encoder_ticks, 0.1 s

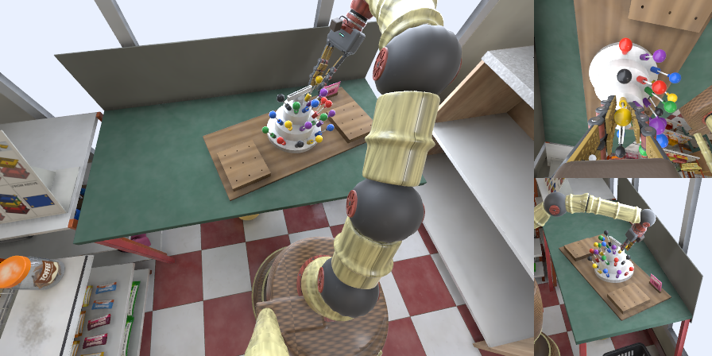R joints 15 30 12 60 22 98 42, 657 -65 215, -22 44 -87, -86 -51 -4, 21. Torso joints 25. Camera 41 180 718, 46 -5 -88, -11 -99 0
2221,2393,2183,2730,2297,3158,2531,21,25

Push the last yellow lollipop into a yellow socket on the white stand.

2216,2387,2191,2743,2294,3145,2529,12,25
